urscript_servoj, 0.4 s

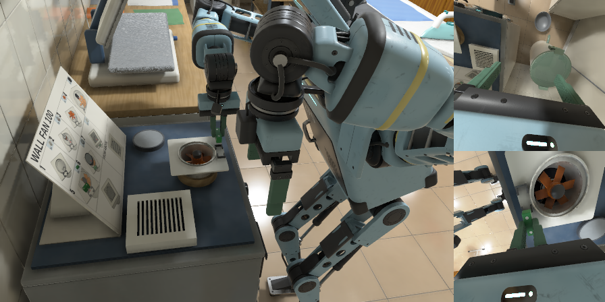R joints 128 26 -96 120 -80 84 3, 377 -63 981, -1 -1 -100, 100 1 -1, 15. L joints 20 129 26 94 131 -103 19, 391 425 1250, 0 0 -100, 0 100 0, 110. Torso joints 421. Base. Camera 532 822 1630, -16 -76 -62, -98 17 4
servoj([2.2266, 0.4480, -1.6799, 2.0926, -1.3993, 1.4667, 0.0463]) # right
rq_move(221) # right
servoj([0.3550, 2.2524, 0.4516, 1.6361, 2.2900, -1.7928, 0.3395]) # left
rq_move(0) # left
set_torso([0.421])
set_base([0.000, 0.000, 0.0000])

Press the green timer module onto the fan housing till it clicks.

servoj([2.2192, 0.3322, -1.6828, 2.0217, -1.4007, 1.4452, 0.0888]) # right
rq_move(255) # right
servoj([0.3501, 2.2504, 0.4497, 1.6415, 2.2889, -1.7869, 0.3417]) # left
set_torso([0.423])
